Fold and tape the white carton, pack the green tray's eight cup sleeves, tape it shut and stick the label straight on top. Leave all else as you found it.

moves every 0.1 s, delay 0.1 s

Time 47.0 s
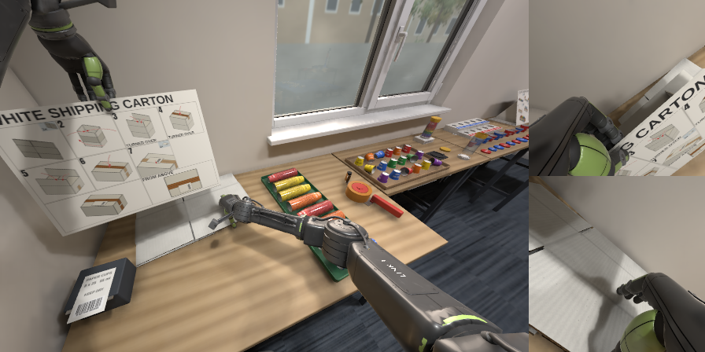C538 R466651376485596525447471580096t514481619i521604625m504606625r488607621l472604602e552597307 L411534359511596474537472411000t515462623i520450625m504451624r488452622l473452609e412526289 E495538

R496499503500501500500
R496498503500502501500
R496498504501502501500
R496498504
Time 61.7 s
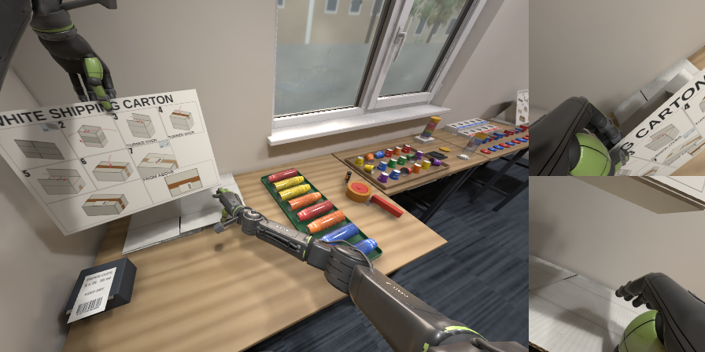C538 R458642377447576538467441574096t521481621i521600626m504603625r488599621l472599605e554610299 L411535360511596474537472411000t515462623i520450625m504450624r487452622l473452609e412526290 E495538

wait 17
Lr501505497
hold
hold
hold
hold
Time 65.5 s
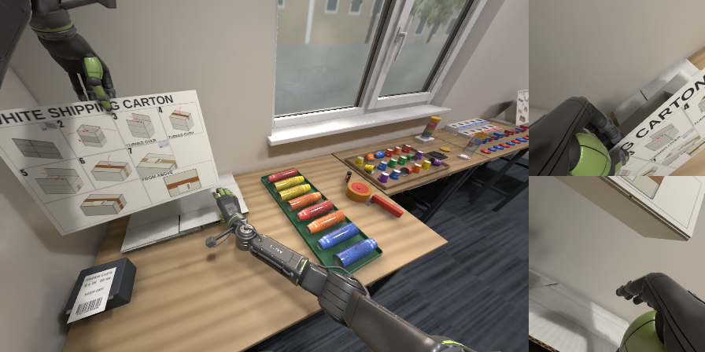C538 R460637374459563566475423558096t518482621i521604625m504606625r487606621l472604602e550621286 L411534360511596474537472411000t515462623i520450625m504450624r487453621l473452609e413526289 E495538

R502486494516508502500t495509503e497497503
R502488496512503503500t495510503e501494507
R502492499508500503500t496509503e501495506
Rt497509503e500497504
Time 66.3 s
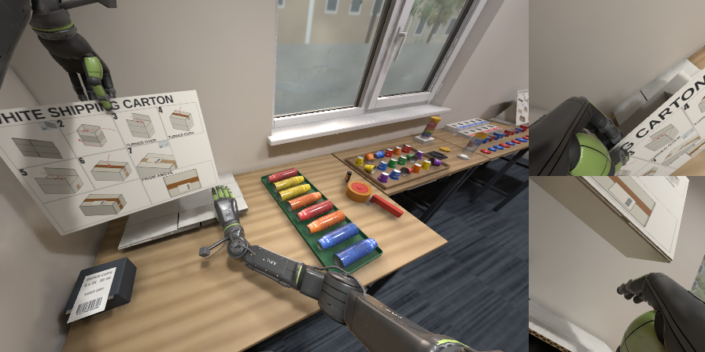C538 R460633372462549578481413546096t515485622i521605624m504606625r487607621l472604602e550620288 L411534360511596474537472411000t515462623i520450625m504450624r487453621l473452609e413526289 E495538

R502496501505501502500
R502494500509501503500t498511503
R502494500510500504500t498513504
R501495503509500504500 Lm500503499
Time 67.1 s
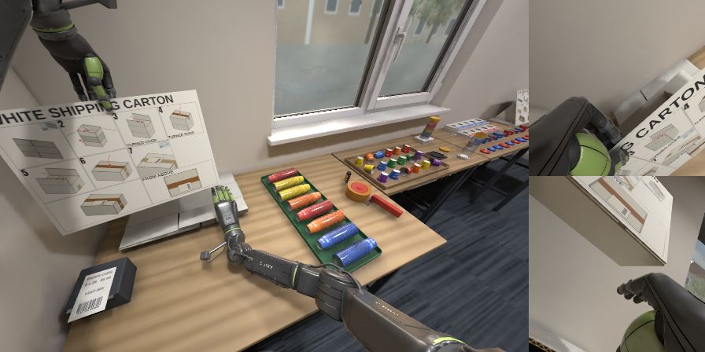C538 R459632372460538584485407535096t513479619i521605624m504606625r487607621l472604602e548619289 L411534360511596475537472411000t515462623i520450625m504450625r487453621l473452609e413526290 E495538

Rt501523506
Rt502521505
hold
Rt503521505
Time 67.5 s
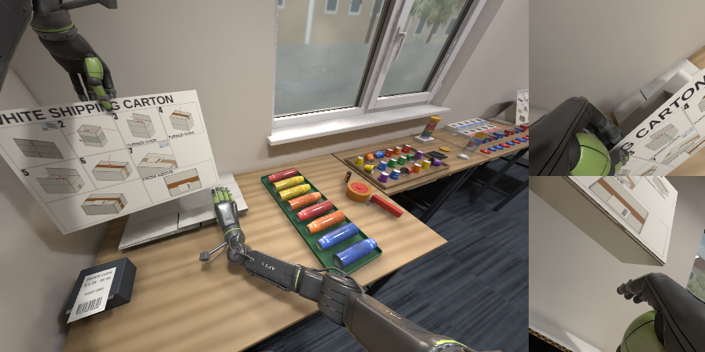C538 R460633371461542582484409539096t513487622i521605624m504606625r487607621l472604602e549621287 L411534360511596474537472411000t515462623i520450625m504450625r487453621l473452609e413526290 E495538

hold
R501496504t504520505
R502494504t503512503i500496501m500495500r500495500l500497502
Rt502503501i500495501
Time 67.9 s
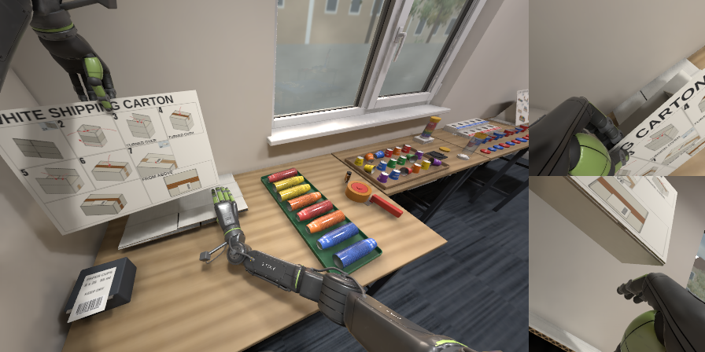C538 R460632371461542582484409539096t513488623i521605624m504606625r487607621l472604602e549621287 L411534360511596474537472411000t515462623i520450625m504450625r487453621l473452609e413526290 E495538

R502496503t501503501i500498500m499500500r500494500l500496502
Rt501514504i500501500m500500501l500497502
Rt501530506i500495501m500496501
Rt501545505i500486502m500490501r500499500
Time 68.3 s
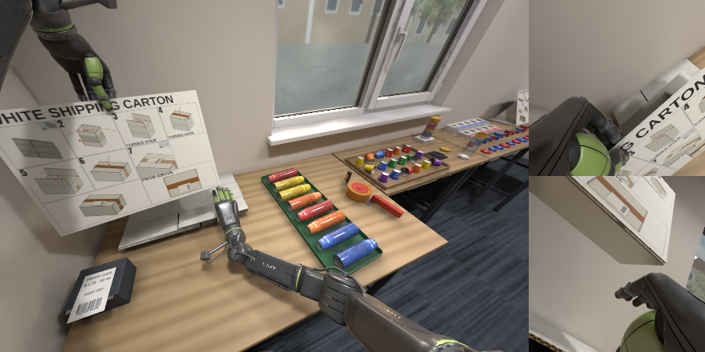C538 R460632371460541582484409538096t515486622i521597627m504602626r488600621l472599605e550621287 L411534360511596474537472411000t515462623i520450625m504450625r487453621l473452609e413526289 E495538

Rt502549503i500483502m500490500
Rt502545502i500488501m500493500r500498500l500499501
Rt503535500i500496499r500496500l500497501
Rt503533499i500498499m500498500r500496500
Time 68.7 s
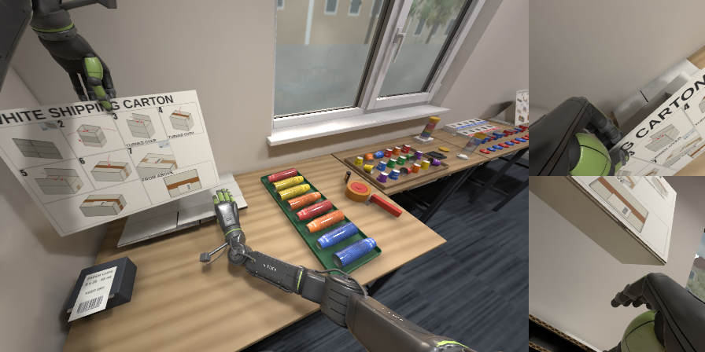C538 R460632370460542581484409539070t513501626i521580629m504592626r488599621l472599605e550622288 L411534360511596475537472411000t515462623i520450625m504450625r487453621l473452609e412526291 E495538

R500498510t503528499i500501499r500497500l500499501
Rt504532498i500499500m500498500
R501498509
Rt504531498
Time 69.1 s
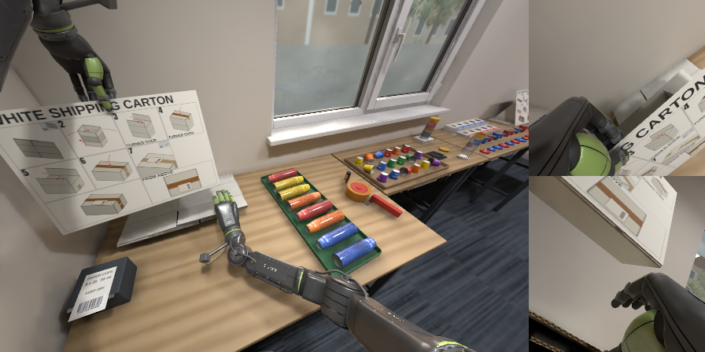C538 R460632369461543581483410540063t512506626i521579628m504590626r488595621l472595607e551622287 L411534360511596475537472411000t515462623i520450625m504450625r487453621l473452609e412526291 E495538

hold
R501499510t504523499i500502500m500501500
R501500510t504521499i500503500
R500500509t504526498i500499500m500500499
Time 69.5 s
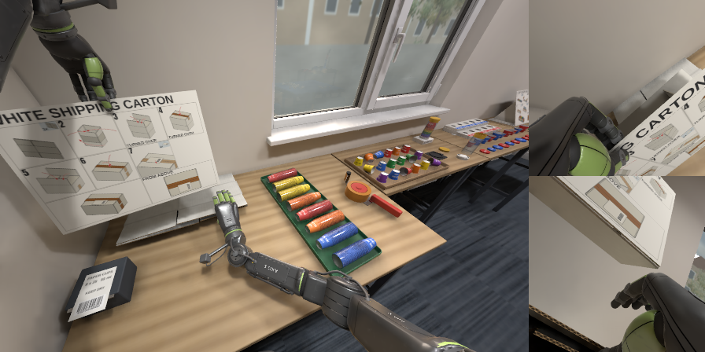C538 R461632369461543581484410539061t513509626i521580628m504590626r488595621l472596607e551622287 L411534360511596475537472411000t515462623i520450625m504450625r487453621l473452609e412526291 E495538

Rt504530496i500496499m500498499
R501499509t504533494i500492498m500495499r500497500l500498501
Rt505539488i500486495m500487498r500490500l500492503
R500500511t505536487i500486495m500486498r500485500l500486502
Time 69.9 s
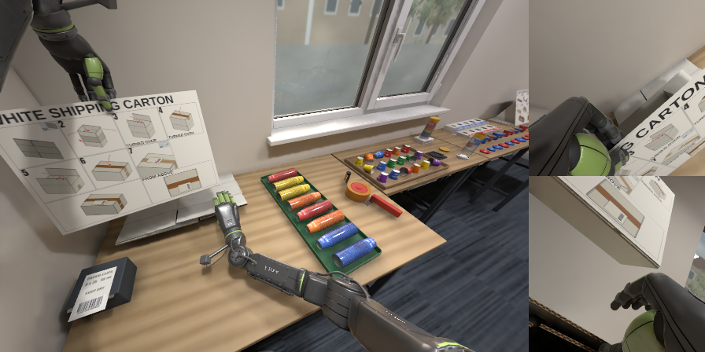C538 R461632368460542582484409539034t514528623i521571626m504584625r488591621l472593608e552623287 L411534360511596475537473411000t515462623i520450625m504450625r487453621l473452609e412526291 E495538

Rt502482501i500511500m500498501r500491500l500494501
Rt500459508r500497500
Rt500452510i500515502m500505501l500501500
Rt501459503i500505500
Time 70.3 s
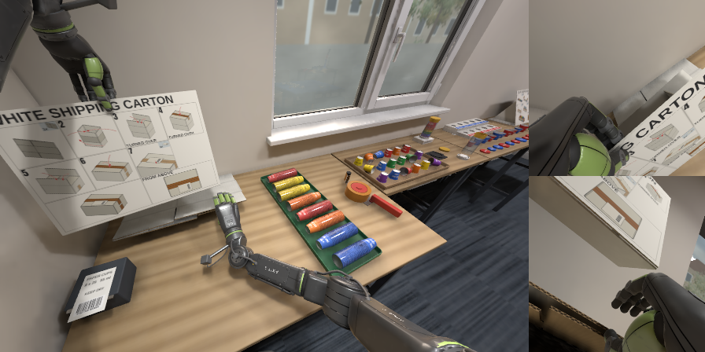C538 R461632369460540582485408537058t516508624i521581626m504581626r488582621l472586609e551622287 L411534360511596475537472411000t515462623i520450625m504450625r487453621l473452609e412526291 E495538

Rt500481499i500501500
Rt500494499
Rt500505501i500499500
Rt499511502
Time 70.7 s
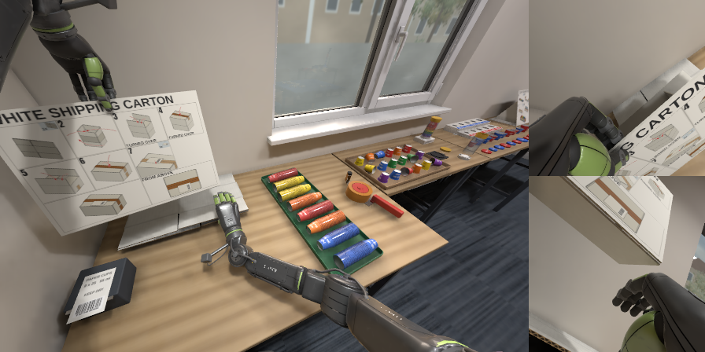C538 R461633369460540582484409537078t516489622i521582626m504582625r488582621l472585609e551621286 L411535360511596474537472411000t515462623i520450625m504450625r487453621l473452609e413526289 E495538

Rt499515502
Rt499518501
Rt499519500
Rt500520499
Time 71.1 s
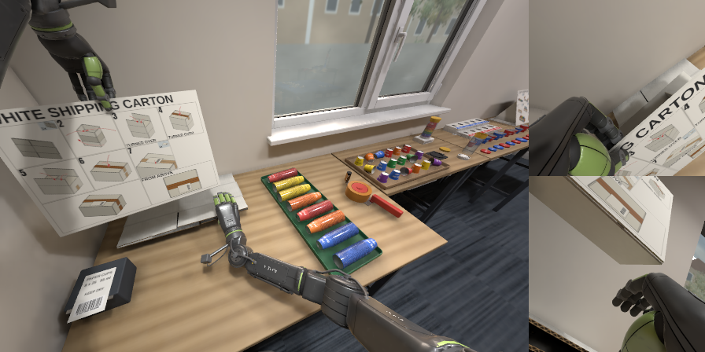C538 R461632369460541582484409538069t515498624i521582626m504582625r488582621l472585609e551622287 L411534360511596474537472411000t515462623i520450625m504450625r487453621l473452609e412526290 E495538

Rt501519499
Rt501518499
Rt501517499
Rt501516499
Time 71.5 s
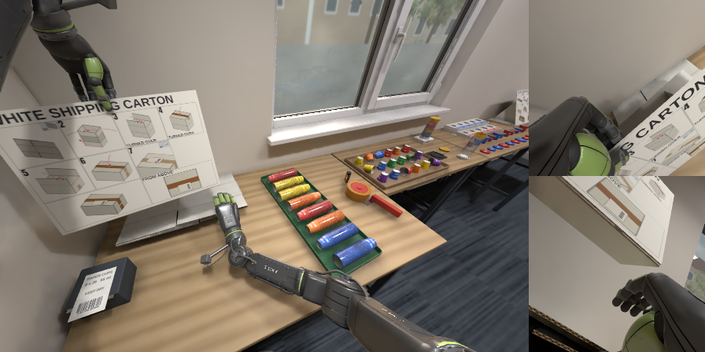C538 R461632369460541582484409538059t514507623i521582626m504582625r488582621l472585609e551622287 L411534360511596474537472411000t515462623i520450625m504450625r487453621l473452609e412526290 E495538

R501497506501501500500t502516499
R501497506498502499500t502516500
R501498506496501499500t502515500
R501497505496500499500
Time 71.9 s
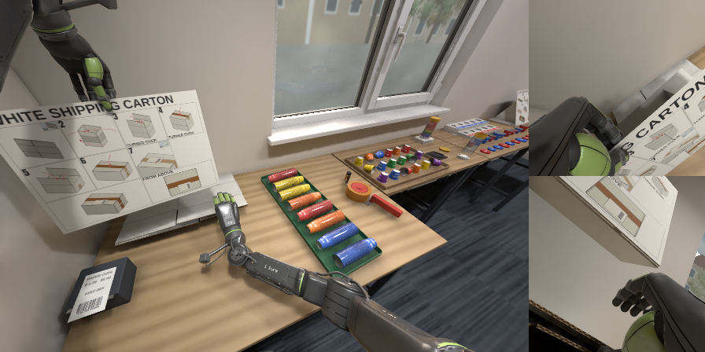C538 R461632369462547580482412544053t514513624i521582626m504582625r488582621l472585609e552623285 L411534360511596474537472411000t515462623i520450625m504450625r487453621l473452609e413526290 E495538

R501497505498500499500
Rt502510500
Rt502508500
hold
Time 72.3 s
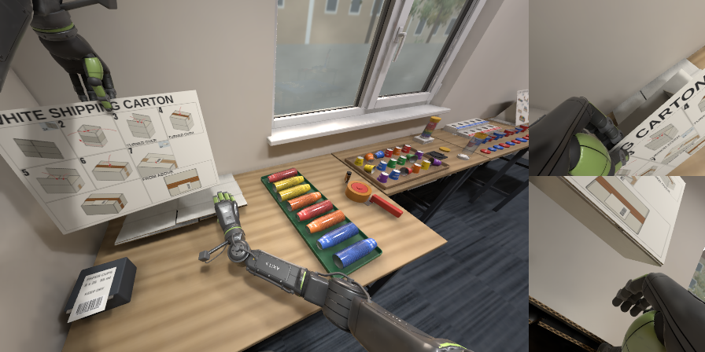C538 R461632369463550578481414547052t515515624i521582626m504582625r488582621l472585609e552623285 L411534360511596474537472411000t515462623i520450625m504450625r487453621l473452609e413526290 E495538

R501497505501500501500t502508500
R501497507496499499500t502507500
R500498509490497498500
R500498510487494499500t501508500
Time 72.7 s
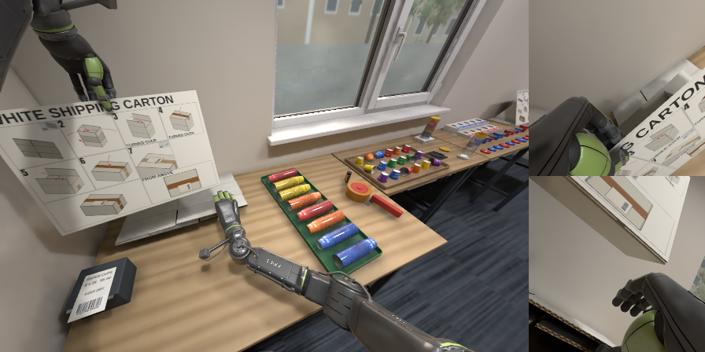C538 R461633369463556574479417551054t516513625i521582626m504582625r488582621l472585609e552623286 L411534360511596474537472411000t515462623i520450625m504450625r487453621l473452609e413526290 E495538

R501498510485491501500
R500498509483489503500t500509500
R500498509483489503500e515473529
R500498508485492502500t500511499e511471528
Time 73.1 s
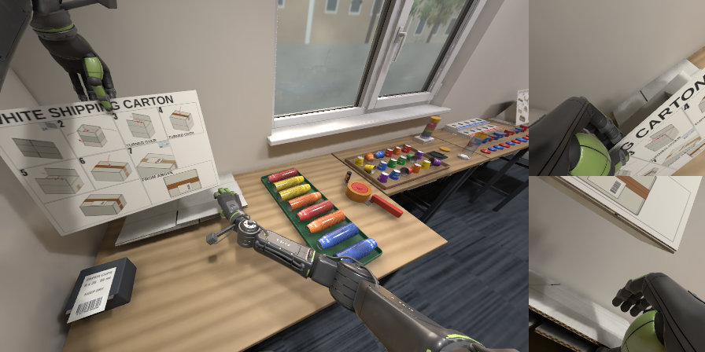C538 R461634372452573549470434569057t516510625i521582626m504582625r488582621l472585609e559614295 L411534360511596474537472411000t515462623i520450625m504450625r487453621l473452609e413526289 E495538

R500499506487495501500
R499499504490497500500
R499499503493498499500
R500498502t500511499
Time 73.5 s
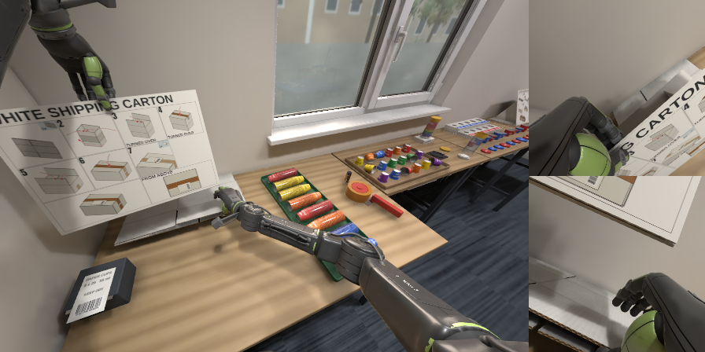C538 R461634373450579535467446577056t515511625i521582626m504582625r488582621l472585609e561606302 L411534360511596474537472411000t515462623i520450625m504450625r487453621l473452609e412525289 E495538

Rt500511499
hold
hold
R500497503t499506499i500504500m500504500r500504500l500503500
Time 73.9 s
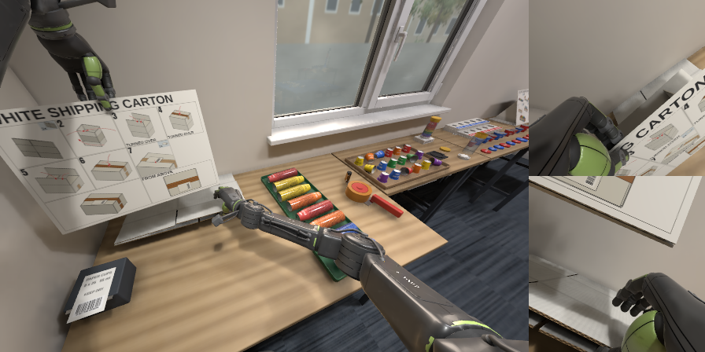C538 R461634373450580533466447578055t516512625i521582626m504582625r488582621l472585609e561604303 L411534359511596474537472411000t515462623i520450625m504450625r487453621l473452609e412525289 E495538

R499496505t499504500i500506500m500506500r500506500l500505500
R498495505t498501500i500507500m500507500r500507500l501503500 Lt502468483i498526484m500504498r502505498
R499495505502500501500t498503500l501502500
R499494505t498499501i500507500m500506500r500507500l500506498
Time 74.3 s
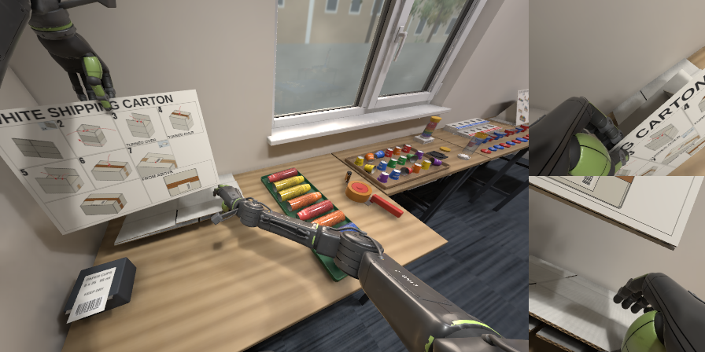C538 R460633374450580533466447578069t516504624i521589626m504589625r488589622l473590609e560603304 L411534360511596474537472411000t515462623i521450625m504450625r487452622l473452609e413525289 E495538

R499495505t498500501m500505500r500505500
R499494505t498497501i500507500m500508500r500507500l499508497
R499495504502500501500t498498501i500506500m500506500r500506500l500506497
R499494504t498496500i500506500m500507500r500507500l500506497
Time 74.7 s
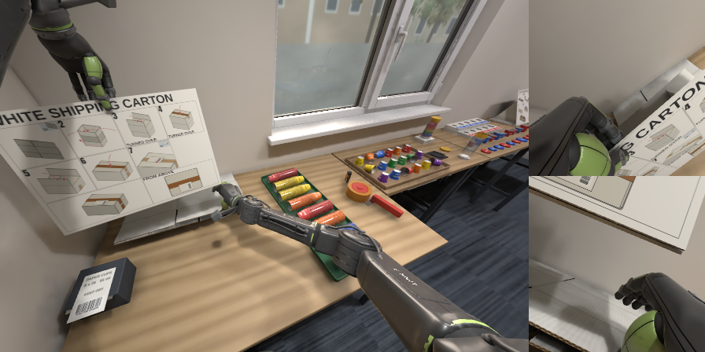C538 R459631376449579534467445577088t515494624i521597626m504597625r488597622l472597606e559603304 L411534359511596474537472411000t515462623i521450625m504450625r487452622l473452609e413525289 E495538

R499494504502500501500t499497499i500506499m500507500r500507500l500506497
R499493504t499497499i500506499m500508500r500507500l499507497
R499494504502500501500t499499499m500505500r500505500l499505497
R499494504505500502500t499501500
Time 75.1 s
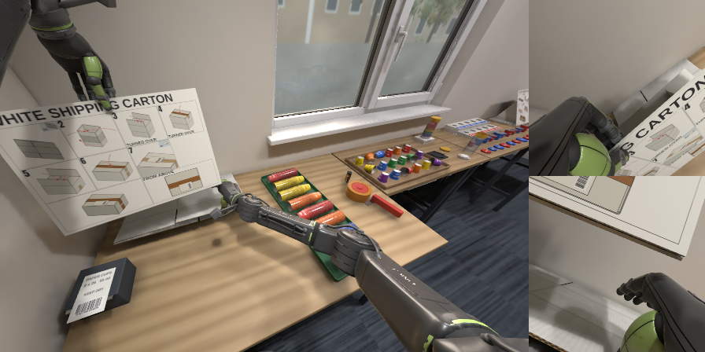C538 R459630378449578536467444576096t515484622i521605624m504606625r487606622l472602604e558602304 L411534359511596474537472411000t515462623i521450625m504450625r487452622l473452609e413525289 E495538

R500495503507500502500t499504501i500501500
R499497504t498507502
R498498507502501501500t497509502
R497498508t497510503
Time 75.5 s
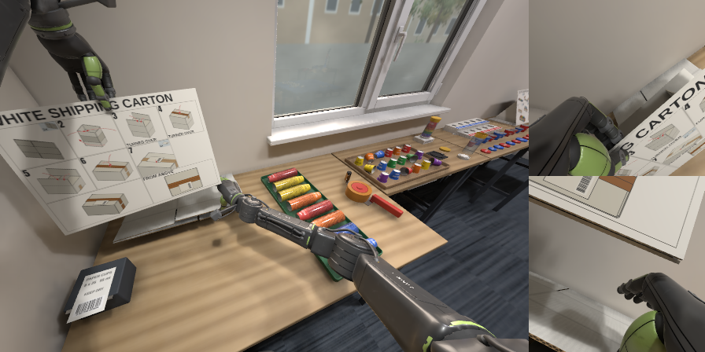C538 R458629380448575540468440573096t517482621i521605624m504606625r487607622l472601604e556604303 L411534360511596474537472411000t515462623i521450625m504450625r487452622l473452609e412525290 E495538

R497498509t496513503
R498499508502500501500t496515504
Rt496517505
Rt495517505
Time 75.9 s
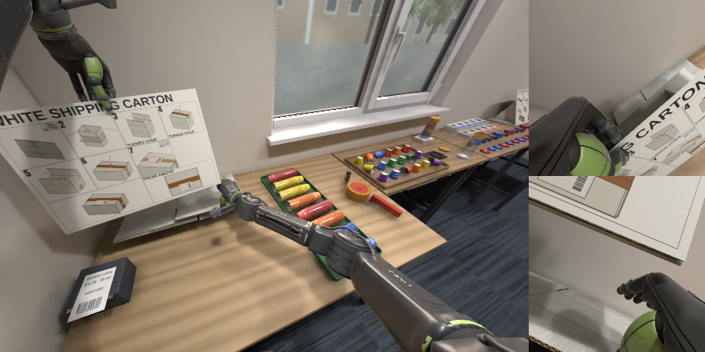C538 R457629381447576539468440574096t517480620i521605624m504606625r487607622l472601604e555603305 L411534360511596474537472411000t515462623i521450625m504450625r487452622l473452609e412526290 E495538

hold
R499498505504501501500t494518505
R499499503508502501500
R500499500513504501500t493519505
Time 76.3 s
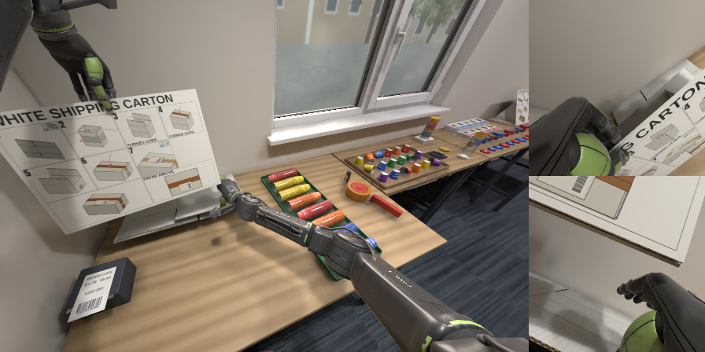C538 R457628381448574542469438572096t516479620i521605624m504606625r487607622l472601604e554605303 L411534360511596474537472411000t515462623i521450625m504450625r487452622l473452609e413525290 E495538

R501500499515506501500e487530474
R502500499516508500500t493520505
R502499498517508500500t492520505
R503499499516508500500e483521474
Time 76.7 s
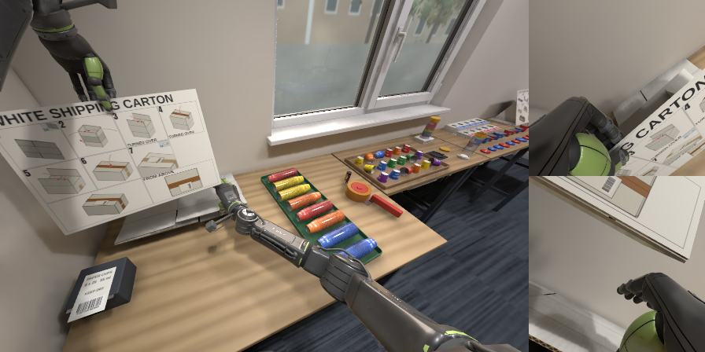C538 R458630378454566559474426562096t516478619i521605624m504606625r487607622l472601604e550617293 L411534360511596474537472411000t515462623i521450625m504450625r487452622l473452609e413525290 E495538

R503499499516508501500t492521506e487512483
R503498499516508502500e491506490
R503498499516507502500t492522506e494502497
R504498498516505503500t493524507e498498503
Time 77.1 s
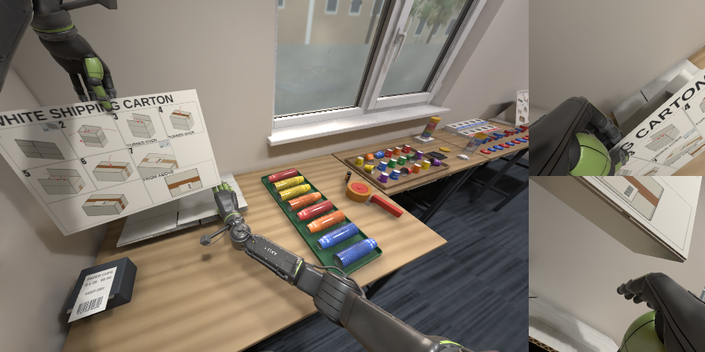C538 R459631376461555574480416551096t514476618i521605624m504606625r487607622l472601604e547621287 L411534360511596474537472411000t515462623i521450625m504450625r487452622l473452609e413526290 E495538

R504498499515504504500t493525507e498494507
R502498503512502503500t494526508e496491510
R501498508510501502500t495528508
R501498511508500502500t496529509
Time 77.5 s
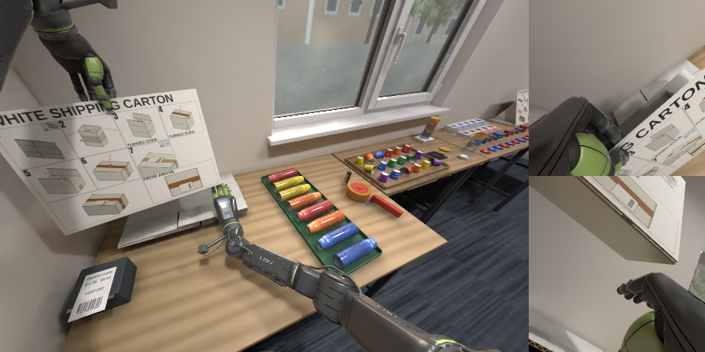C538 R459631375462544581484410541096t512473616i521605624m504606625r487607622l472602604e546620289 L411534360511596474537472411000t515462623i521450625m504450625r487452622l473452609e413525290 E495538

R501499500500500500500t497532510
Rt498535511
Rt500530509
R501496505t501529508
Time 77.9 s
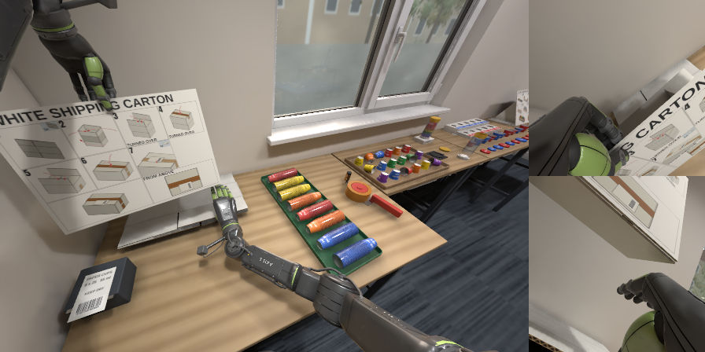C538 R458632373462548579483412545096t510480619i521605624m504606625r487607622l472602604e547621287 L411534360511596474537472411000t515462623i521450625m504450625r487452622l473452609e413525290 E495538

Rt502529508
Rt503529508
Rt504530508
R501496506504500501500t505530508
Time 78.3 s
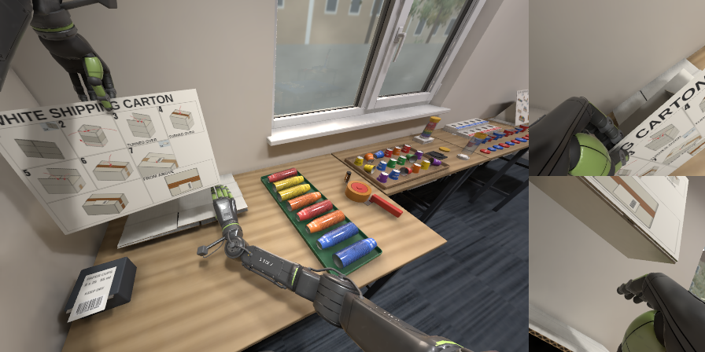C538 R458632373462548579483412544096t510483620i521605624m504606625r487607622l472602604e547621287 L411534360511596474537472411000t515462623i521450625m504450625r487452622l473452609e413525290 E495538

R499497508501499499500t506531508e500492509
R497499510498498495500t506531507e501488514
R496501511494497494500t507529507e501485517
R496503512491497494500e501483518
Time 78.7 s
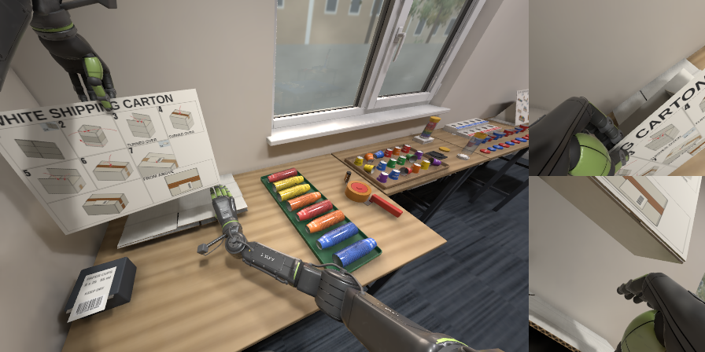C538 R458634374464555575476417550096t512484621i521605624m504606625r487607622l472602603e548619289 L411534360511596475537472411000t515462623i521450625m504450625r487452622l473452609e412526290 E495538

R495503512489497494500t506528506e499483518
R495503512489497493500t506528506e496483517
R495503510489497493500t506528506e494481516
R494504509488497493500t506528506e493476518
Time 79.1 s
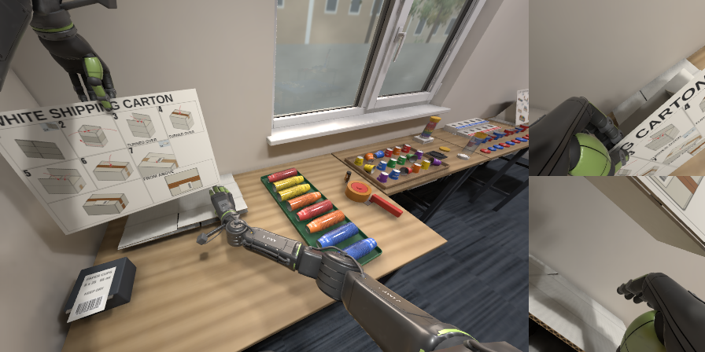C538 R456638376470576558463435566096t514487623i521605624m504606625r487607622l472602603e548610298 L411534360511596474537472411000t515462623i521450625m504450625r487452622l473452609e412526290 E495538

R494505509487497493500e492471521
R494507508487497493500e489468520
R494507508487497492500e485466518
R494507508487497492500e481468513
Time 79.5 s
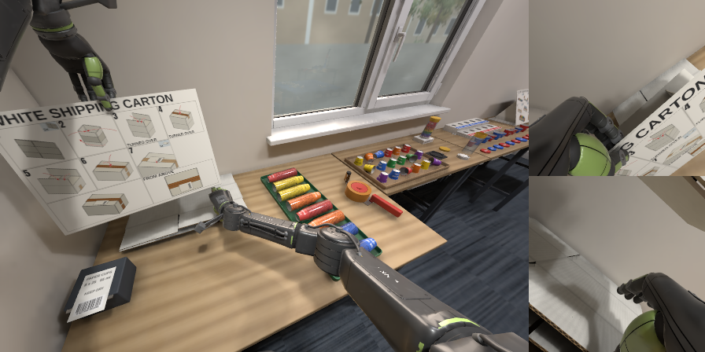C538 R455642377477588540454453576096t516487623i521605624m504606625r487607622l472603603e546601305 L411534360511596474537472411000t515462623i521450625m504450625r487452622l473452609e412526290 E495538

R495507507487497492500
R495506506488498492500t502527505
R495505505489498492500t501527505
R495503504491498493500t500527505
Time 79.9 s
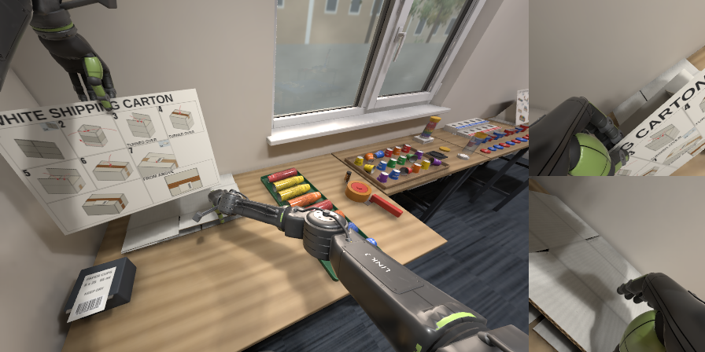C538 R455646378488597521447476581096t518486623i521605624m504606625r487607622l472603603e539589309 L411534360511596474537472411000t515462623i521450625m504450625r487452622l473452609e412525290 E495538

R496500504495499497500t499527505
R497498503
R497497503500499500500t498528505
Rt498529505
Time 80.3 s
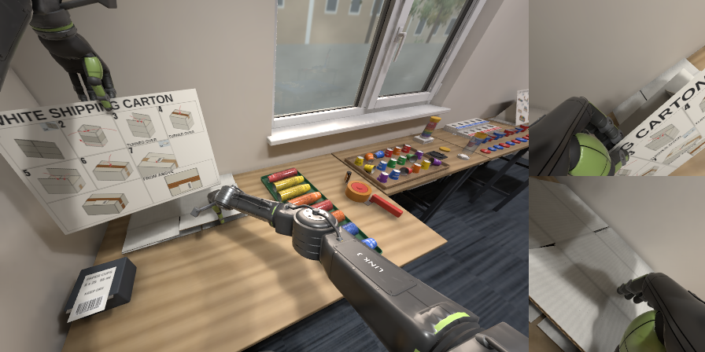C538 R455648378493599513445485582096t518486622i521605624m504606625r487607622l472603603e532587308 L411534360511596474537472411000t515462623i521450625m504450625r487452622l473452609e413525290 E495538

R498496503t497529505
R498496503501500501500
Rt497529505
Rt497530505
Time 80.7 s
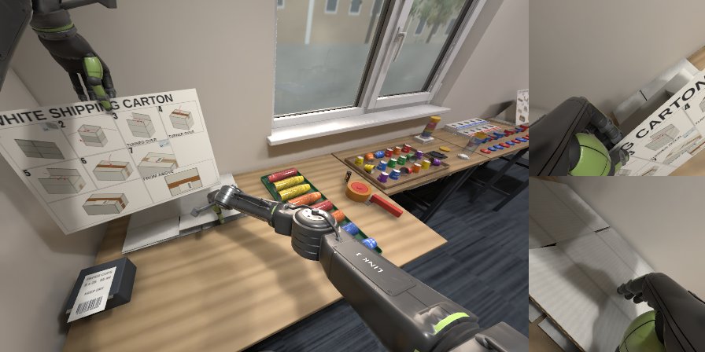C538 R455648378493599513445485582096t517486623i521605624m504606625r487607622l472603603e532587308 L411534360511596474537472411000t515462623i521450625m504450625r487452622l473452609e413525290 E495538

R498496505502500501500t497530505
R498496506504500502500t496530505
R498493507505500504500t496530505
R497488508506499504500
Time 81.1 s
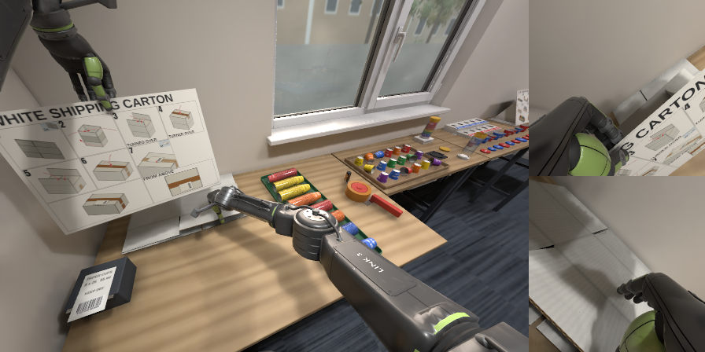C538 R454647379490598516446481582096t516484622i521605624m504606625r487607622l472603603e533587308 L411534360511596475537472411000t515462623i521450625m504450625r487452622l473452609e413525291 E495538

R497484509508499505500t496532506
R497482510510500506500
R498483511512500508500t496533506
R498485511514499509500
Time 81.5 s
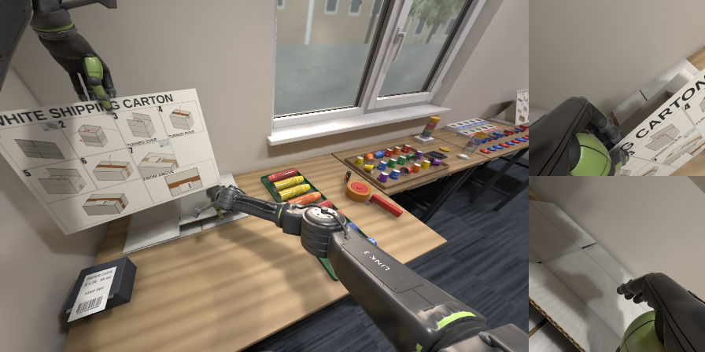C538 R453639381482594529448466578096t514484622i521605624m504606625r487607622l472603603e539588310 L411534360511596475537472411000t515462623i521450625m504450625r487452622l473452609e413525291 E495538

R498489512515499510500
R498492513515500510500t498529505e505517493
R499498513513500509500t499527505e501517492
R498497508510500507500t500511501e499514492
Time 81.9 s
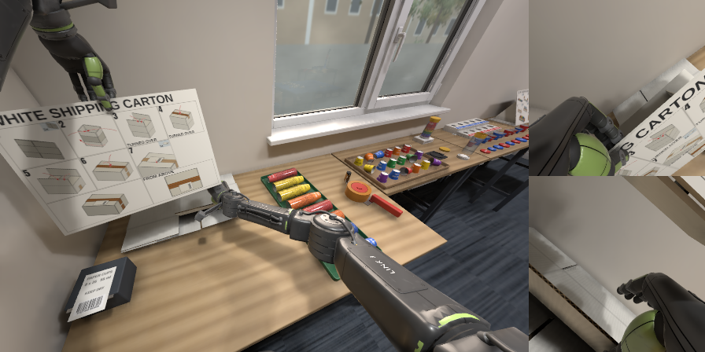C538 R452635384472585544452447570083t512507627i521605624m504606625r487607622l472603603e542592308 L411534360511596474537472411000t515462623i521450625m504450625r487452622l473452609e413525290 E495538

R500496502506500504500t501499500e499509495
R501496499503500502500t502492499e498503498
Rt502488499
Rt502487498
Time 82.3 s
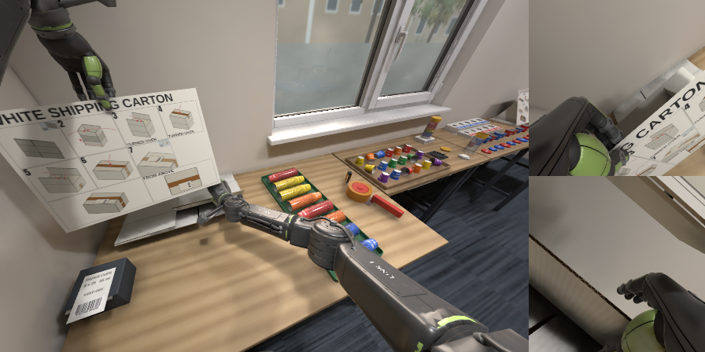C538 R452634385468580551455440566083t514507627i521605624m504606625r487607622l472603603e543596306 L411534359511596474537472411000t515462623i521450625m504450625r487452622l473452609e413525289 E495538

Rt501487498
Rt501487497
Rt501488497
Rt501490497
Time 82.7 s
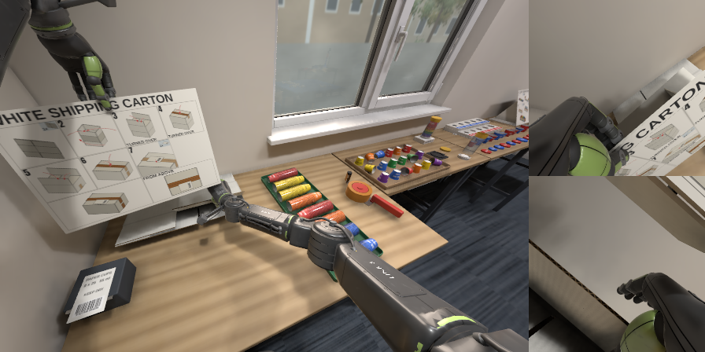C538 R452634385467580551455440566096t515492624i521605624m504606625r487607622l472603603e543596305 L411534359511596474537472411000t515462623i521450625m504450625r487452622l473452609e413525289 E495538

Rt500493498
Rt500495498
hold
hold
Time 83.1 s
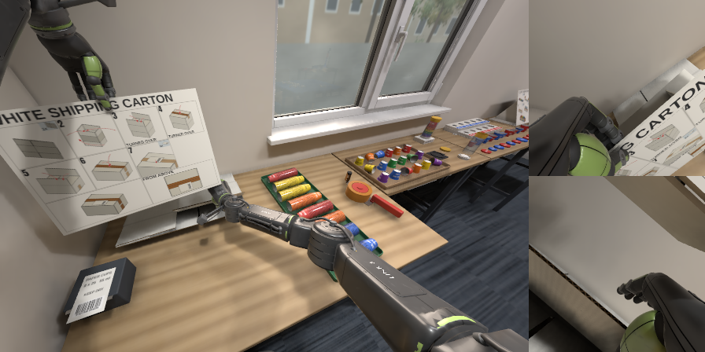C538 R452634385467580551455440566096t516486622i521605624m504606625r487607622l472603603e543596306 L411534359511596474537472411000t515462623i521450625m504450625r487452622l473452609e413525289 E495538

Rt499500500
R501499499t499504502i500499500r500494500l500497502
R502499498t499512504i500495502m500498501r500493500
R502500498499499501500t500521505i500491503m500495501
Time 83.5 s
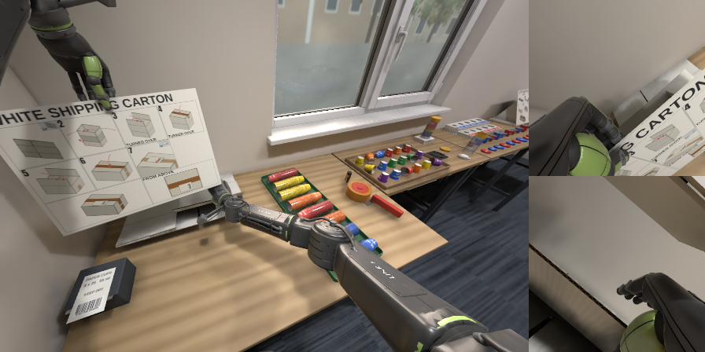C538 R452634385467580551455440566096t515489624i521601626m504606626r488602622l472600605e543596306 L411534359511596474537472411000t515462623i521450625m504450625r487452622l473452609e413525289 E495538

R503501498499499502500t500532504i500487503m500491501
R504501497499500502500t500529502i500487502e503499501
R505501498498500502500t500528499i500488501m500493500e503497502
R505500499498500503500t500512499i500496500m500498500e504498501
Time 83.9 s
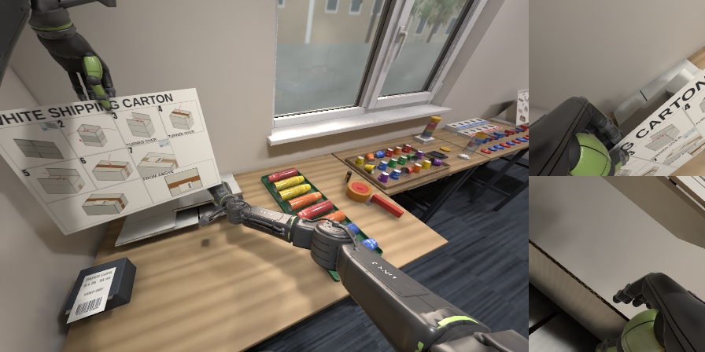C538 R453635384465580549456440567053t516523627i521586629m504597626r488600622l472599605e545597306 L411534359511596474537472411000t515462623i521450625m504450625r487452622l473452609e413525289 E495538

R505501498498500504500t499469497i500516497m500505500r500494501l500498501 Lt503468483i498525485
R505502497498499504500t499476497i500502497m500491499r500488500l500490504
R505501498497499504500t499480494r500489500
R505501498497500504500t499483497i500500499m500497499r500497499l500495502
